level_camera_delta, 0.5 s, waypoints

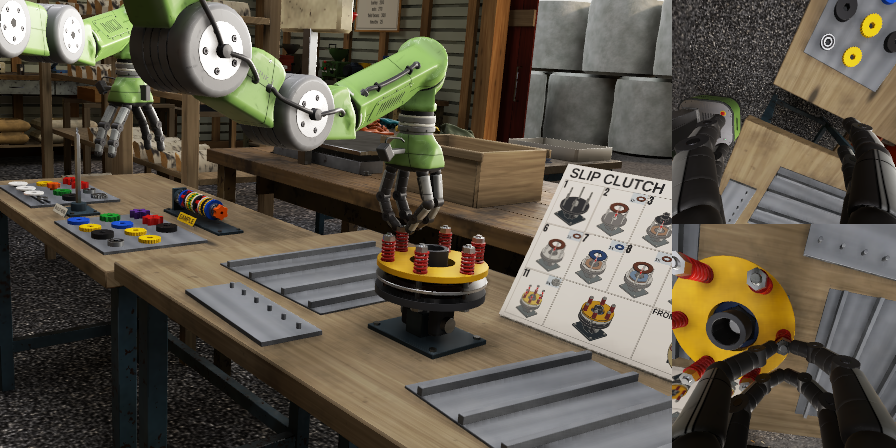R 136 261 1197, 1 100 0, -76 1 65, 11, tips 18 -14 146, 18 13 145, -18 4 146, -18 -5 145. L -427 215 1585, 0 100 0, 46 -1 89, 126, tips 19 74 147, 18 -74 147, -18 -74 146, -18 74 147. Base. Camera 1250, 1 22 98, 100 -6 0

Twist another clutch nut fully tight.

R504500496500535500489t500531482i500457470m500459466r500541467 L500500500t500499501i500501500m500500500r500501499 B500500500
